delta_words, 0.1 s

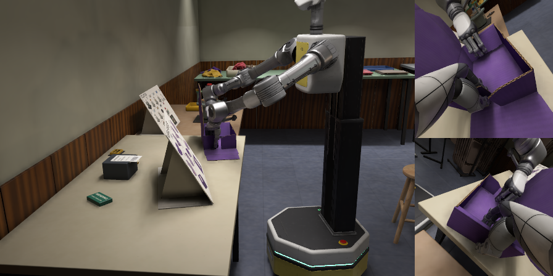R 27 575 2117, 0 100 3, 7 3 -100, 47, tips 14 23 133, 25 87 135, 6 87 135, -11 85 131. L 18 587 1905, -1 100 0, 29 1 -96, 0, tips 17 -40 134, 24 -53 135, 6 -53 133, -11 -52 131. Base. Camera 1385, -1 28 96, 100 3 0

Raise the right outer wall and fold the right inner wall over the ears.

R left 1 down 8 tipaway 4 close 6t500503500i500496500m500498500r500499500 L right 1 down 15 near 3 tipaway 0t504468486i496517491m499506498r500504498 B500500500
